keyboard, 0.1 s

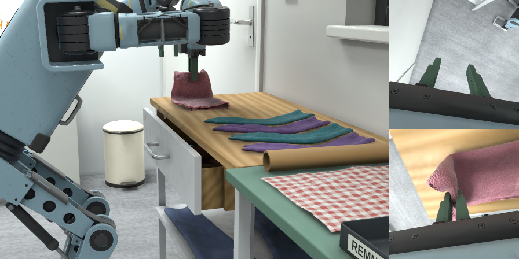R -6 224 1735, -1 100 3, 31 3 -95, 8. L -98 179 2072, 0 100 0, -87 0 -49, 50. Base. Camera 1085, 0 22 97, 100 0 0

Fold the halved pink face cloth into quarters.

R> d5 r2 s16 i3 j1 x3
